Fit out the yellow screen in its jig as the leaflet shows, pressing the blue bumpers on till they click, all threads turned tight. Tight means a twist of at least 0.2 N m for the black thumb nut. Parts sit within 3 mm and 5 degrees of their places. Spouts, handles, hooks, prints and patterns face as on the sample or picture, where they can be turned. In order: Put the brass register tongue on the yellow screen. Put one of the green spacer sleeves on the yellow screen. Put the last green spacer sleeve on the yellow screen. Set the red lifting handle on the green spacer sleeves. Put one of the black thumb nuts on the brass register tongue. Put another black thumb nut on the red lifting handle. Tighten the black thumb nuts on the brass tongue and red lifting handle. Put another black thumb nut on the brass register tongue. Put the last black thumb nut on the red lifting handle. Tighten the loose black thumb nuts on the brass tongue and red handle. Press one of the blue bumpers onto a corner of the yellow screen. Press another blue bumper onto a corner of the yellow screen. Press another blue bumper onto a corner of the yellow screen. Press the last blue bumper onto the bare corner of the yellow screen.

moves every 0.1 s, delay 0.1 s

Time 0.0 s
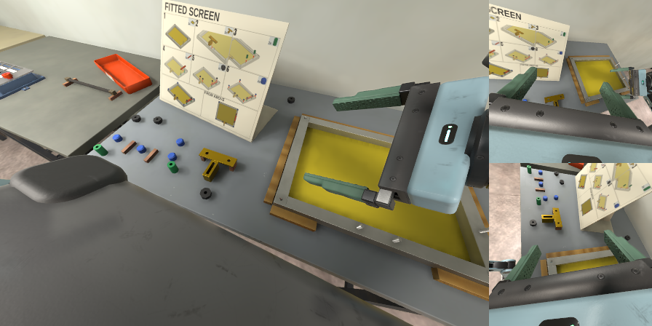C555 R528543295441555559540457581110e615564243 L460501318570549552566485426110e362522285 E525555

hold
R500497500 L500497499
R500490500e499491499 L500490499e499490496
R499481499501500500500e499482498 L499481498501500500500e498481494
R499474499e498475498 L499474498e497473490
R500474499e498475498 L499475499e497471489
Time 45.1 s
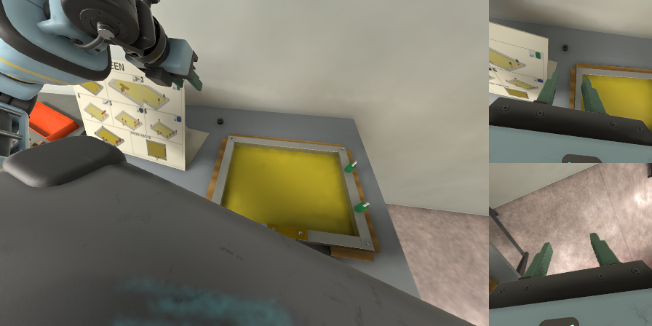C555 R658553279553584511581455462066e635541210 L467554353516581556596500473040e383540318 E525555

B510521578
B510522580
B510522583
B510523583
L500500499 B510523585
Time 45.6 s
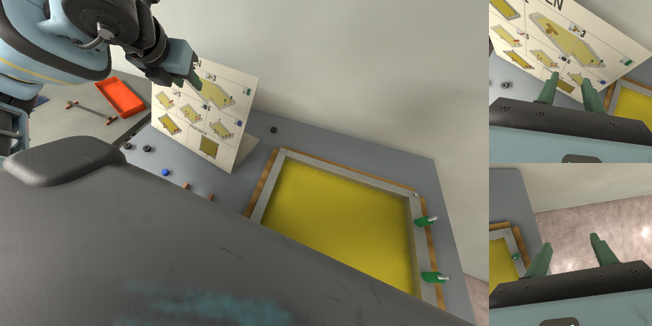C555 R658553279553584511580455462066e635541210 L467554353516581556596500473040e383540318 E525555

B511523584
B511522583
B510522581
B510522581
B510521577
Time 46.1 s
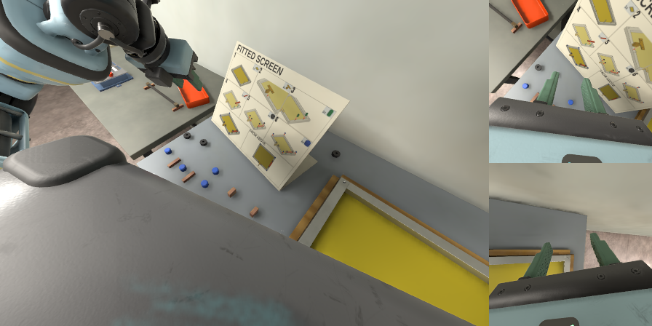C555 R658553279553584511581455462066e635541210 L467554353516581556596500473040e383540318 E525555

B509520574
B509519569
B509517565
B508516561
B507515555
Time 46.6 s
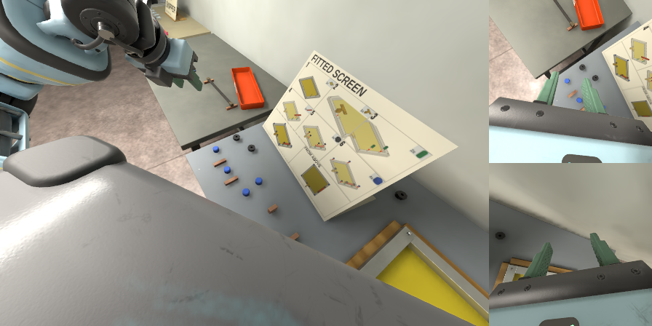C555 R658553279553584511580455462066e636541208 L467554353516581556596500473040e384540319 E525555

B506513549
B506511543
B505510536
B504508529
B503506522
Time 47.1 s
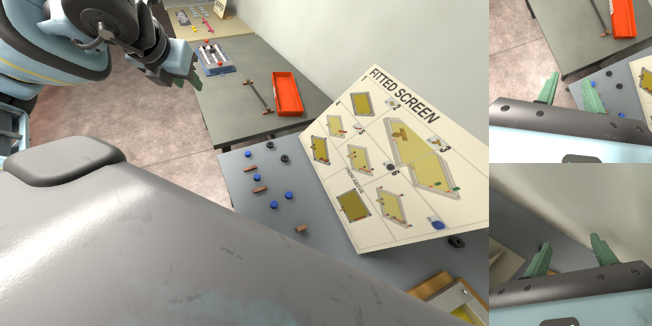C555 R658553279553584511580455462066e636541206 L467554353516581556596500473040e385540319 E525555

B502504515
B501502507
hold
hold
R498506506506498504500
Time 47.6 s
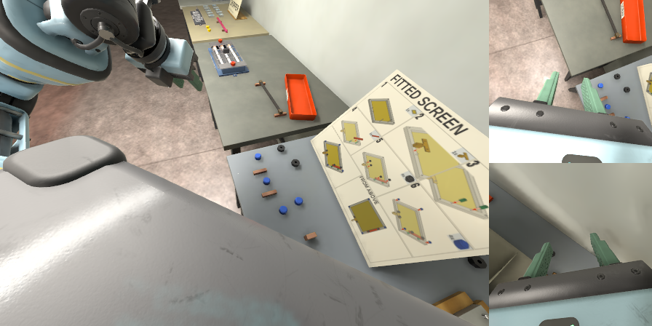C555 R658553279553584511580455462066e636541204 L467554353516581556596500473040e387540320 E525555

R495511512512495508500
R494513514514494509500
R494512514515495509500
R493513515515495509500
R493513515515494509500
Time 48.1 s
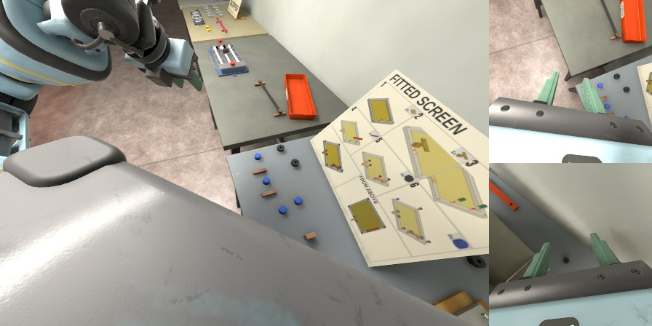C555 R655559286539586534589475461066e636544196 L467554353516581556596500473040e387540320 E525555

R494512514515494509500
R494512514515494509500
R494513514515495509500
R494513514515495509500
R494513514515494508500
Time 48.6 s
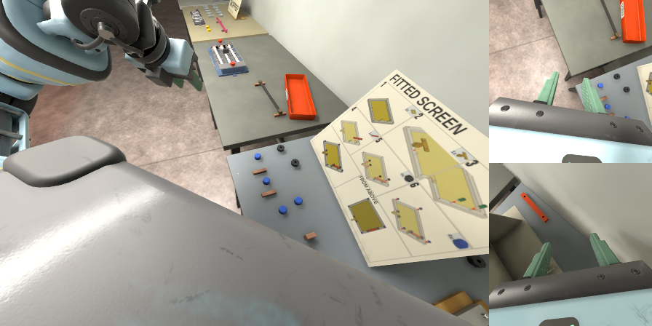C555 R652566294520578559594501467066e635546186 L467554353516581556596500473040e387540320 E525555

R493513515516494508500
R493513515516495508500
R493513515516495508500
R493516517515494507500
R492519519515494506500
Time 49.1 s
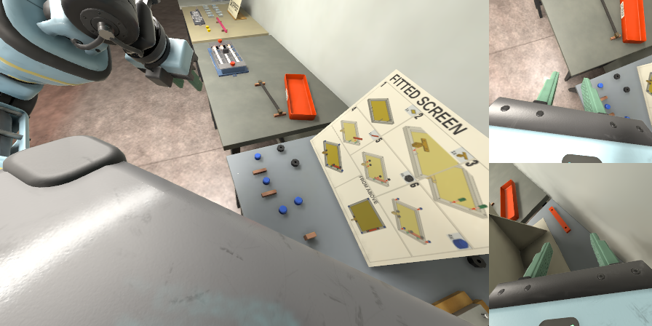C555 R648573302502559581595523480066e634548182 L467554353516581556596500473040e387540320 E525555

R492522523514494504500
R491526525512494501500
R492528525506494498500
R492529525501495495500
R493529525498495492500
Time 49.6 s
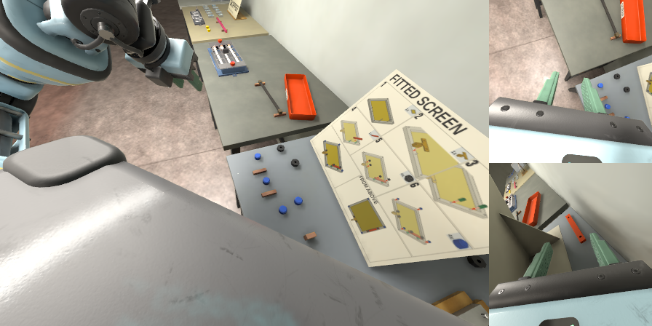C555 R644586315491543590596528496066e633559191 L467554353516581556596500473040e387540320 E525555

R493530525496495490500
R493530525495495490500e497514530
R494529524495496490500e497511530
R495529524495496490500e495511530
R494529523495495491500
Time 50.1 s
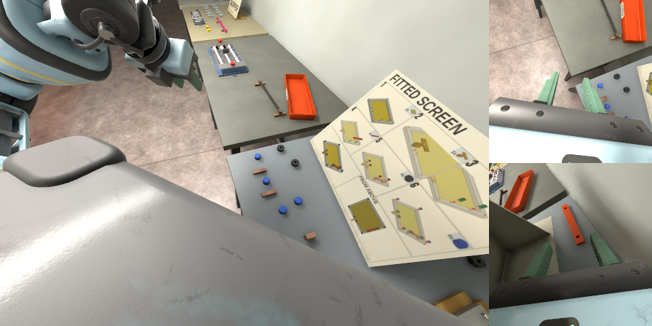C555 R640602328492551586599511503066e631567207 L467554353516581556596500473040e387540320 E525555

R495524520496496492500
R496521516497497494500
R498510509498498496500
R499504502
hold
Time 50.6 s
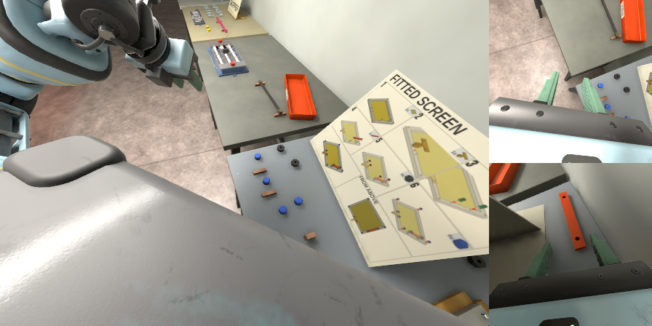C555 R638612337493557582600500509066e629570216 L467554353516581556596500473040e387540320 E525555

hold
R500507507500500501500
R500514514
R499516514500499501500
R499512511
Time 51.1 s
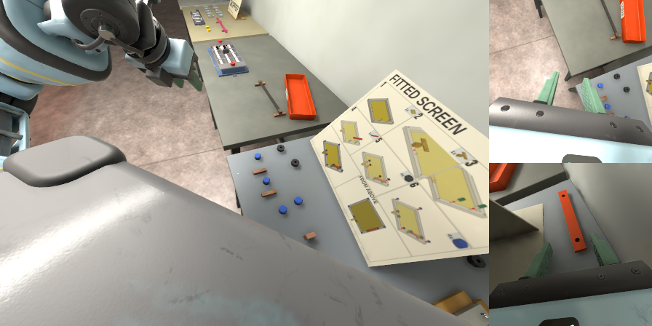C555 R638616340492557582600501509066e626573221 L467554353516581556596500473040e387540320 E525555

R499512508
R499511506
R500507503
hold
hold
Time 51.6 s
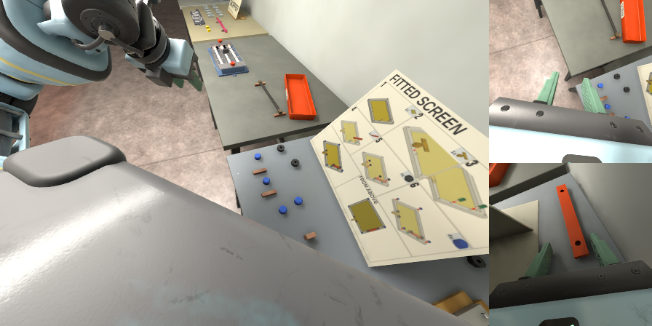C555 R638621343491557582599501510066e624576225 L467554353516581556596500473040e387540320 E525555

R500500500501500500460
R500500500501500500460
R500500500500500500460
R500500500500500500460
R500500500500500500468
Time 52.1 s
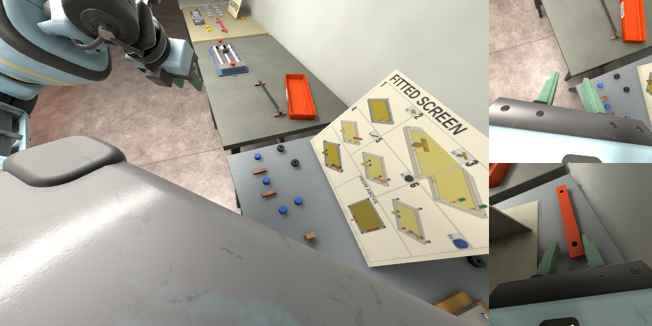C555 R638621343491556582599501510025e624576225 L467554353516581556596500473040e387540320 E525555

hold
hold
hold
R500487499
R500474496500501501500
R501467487501502504500
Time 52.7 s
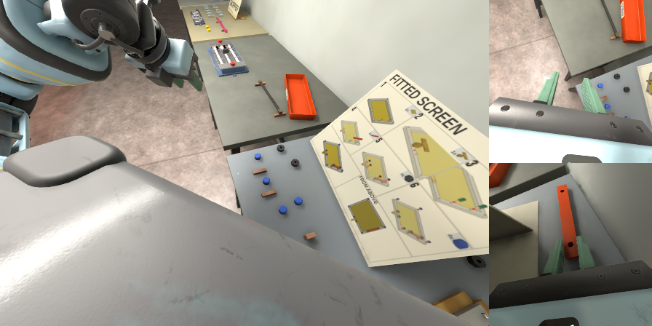C555 R638618343491556582600501510022e626573223 L467554353516581556596500473040e387540320 E525555

R501470477501502507500
R502471468502503510500
R501471462503504511500
R501473460502504512500
R501473463502503511500
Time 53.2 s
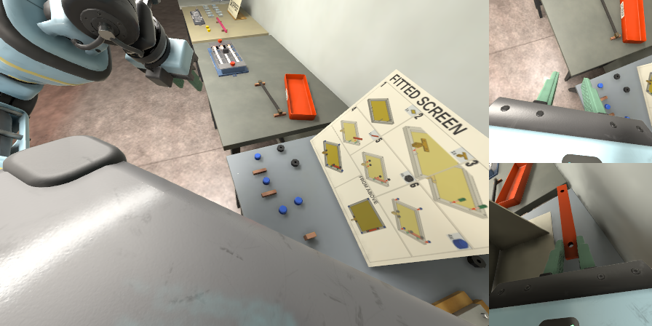C555 R638602328488552585599516504022e632565203 L467554353516581556596500473040e387540320 E525555

R501478469502503510500
R500484477501502508500
R500491487
hold
hold
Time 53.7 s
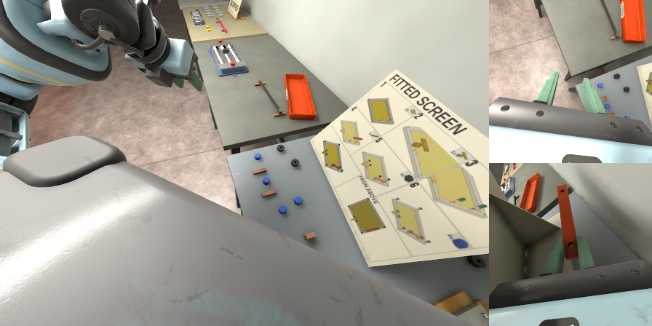C555 R639593315484549586596529501022e633560192 L467554353516581556596500473040e387540320 E525555

hold
hold
B497501495
B491503485
B484506474
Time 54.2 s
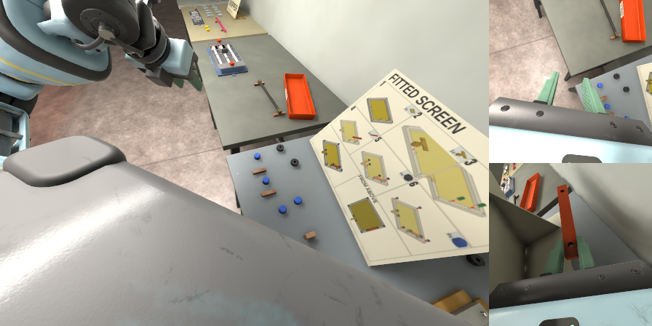C555 R638593315484549586596529501022e633560191 L467554353516581556596500473040e386540320 E525555

B478508464
B473510453
B469512445
B464514438
B460516431
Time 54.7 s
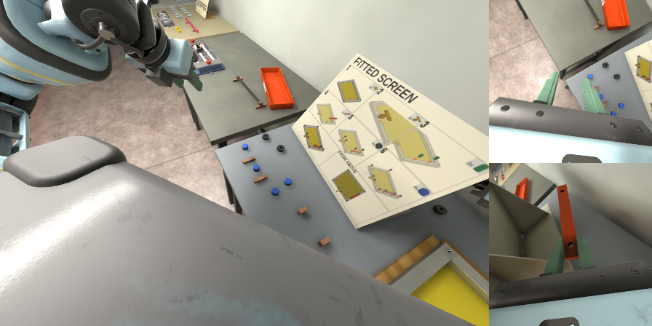C555 R638593315484549586596529501022e633560192 L467554353516581556596500473040e386540320 E525555

B458518426
B456519423
B454519420
B454519419
B456518422
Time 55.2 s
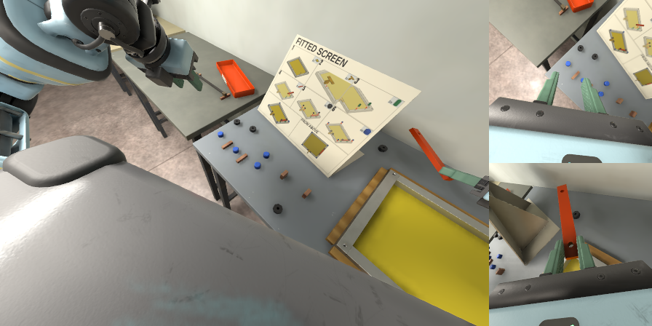C555 R639593315484549586596529501022e633560192 L467554353516581556596500473040e387540320 E525555

R500500501 B457518425
B459517429
B462515434
B466513440
B471511448
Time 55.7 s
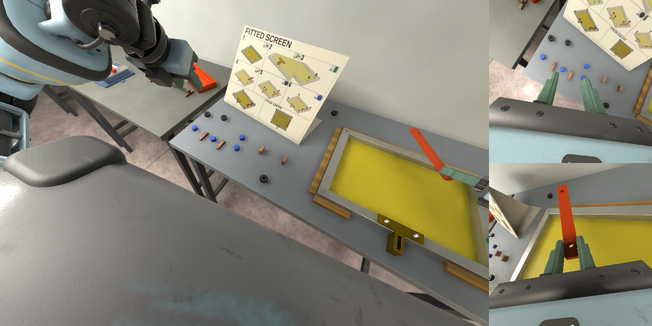C555 R639593315484549586596529501022e633560192 L467554353516581556596500473040e387540321 E525555

B476509458
B481507467
B487505478
B494503489
hold
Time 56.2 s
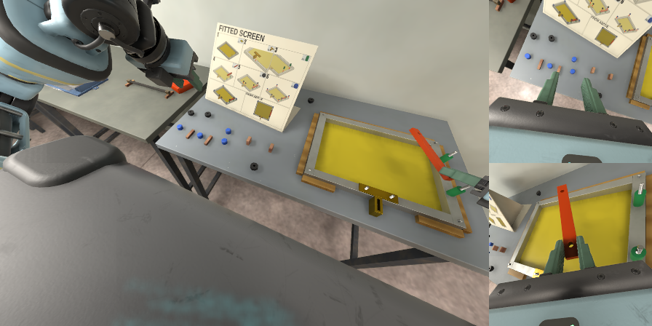C555 R639593315484549586596529501022e634560193 L467554353516581557596500473040e387540321 E525555

hold
hold
hold
hold
hold
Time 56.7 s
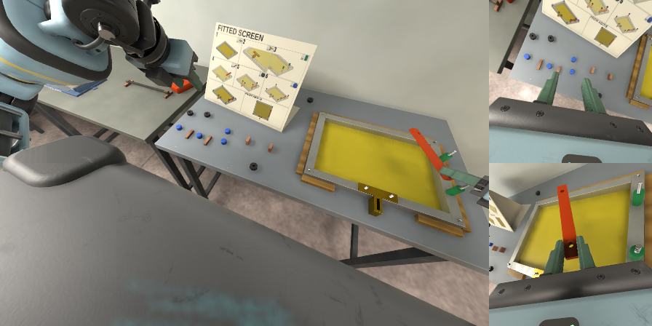C555 R639593315484549586596529501022e633560192 L467554353516581556596500473040e387540320 E525555

hold
E497499
E479494
E450486
E422478
